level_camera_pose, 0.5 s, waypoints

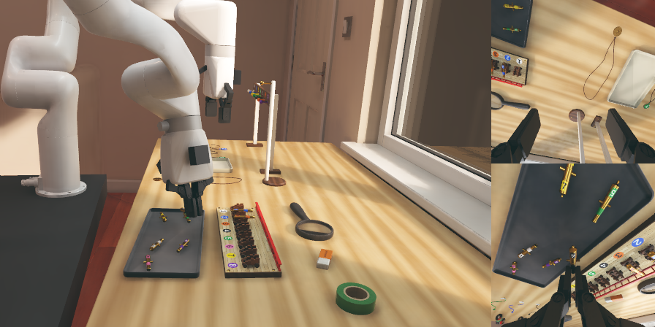R -90 319 802, 17 96 -20, 75 0 66, 5. L -64 181 1099, 0 100 0, -42 0 91, 89. Camera 392, 1 27 96, 100 -5 0
R478580450517596480575500566005 L484545525500600500458500591089

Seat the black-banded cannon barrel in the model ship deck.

R496580453524596489543500590000
